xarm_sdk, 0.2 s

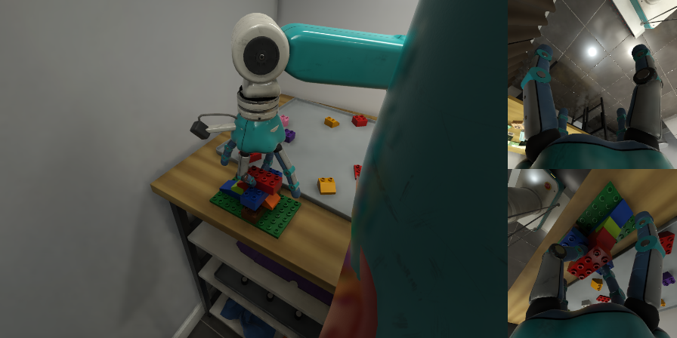R 291 -357 81, 0 -1 -100, -3 -100 1, 25, tips 0 -18 121, 76 0 122, 0 21 122, -76 0 122. L 99 518 185, 0 0 -100, 0 -100 0, 126, tips 0 73 123, 73 0 123, 0 -73 123, -73 0 123. Base. Head -58 40. Camera 120 -72 375, 41 -65 -64, -85 -53 0
right.set_servo_cartesian([290.9, -357.2, 80.7, 179.2, -0.1, -1.8])
right.set_gripper_position(168)
right.move_thumb(0.0, -17.6, 121.5)
right.move_index(75.8, 0.0, 121.8)
right.move_middle(0.0, 20.8, 122.1)
right.move_ring(-75.7, 0.0, 122.0)
left.set_servo_cartesian([98.5, 517.9, 185.4, -179.9, 0.0, 0.0])
left.set_gripper_position(850)
left.move_thumb(0.0, 72.7, 123.1)
left.move_index(72.8, 0.0, 123.1)
left.move_middle(0.0, -72.8, 123.1)
left.move_ring(-72.8, 0.0, 123.1)
base.move(0.0, 0.0, 0.0)
head.move(-57.9, 39.9)

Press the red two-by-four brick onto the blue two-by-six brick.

right.set_servo_cartesian([290.6, -358.6, 80.6, 179.3, 0.6, -1.9])
right.set_gripper_position(72)
right.move_thumb(0.0, -7.6, 117.5)
right.move_index(75.7, 0.0, 121.9)
right.move_middle(0.0, 4.7, 116.1)
right.move_ring(-75.6, 0.0, 122.0)
left.set_servo_cartesian([98.6, 517.8, 185.4, -179.9, 0.0, 0.0])
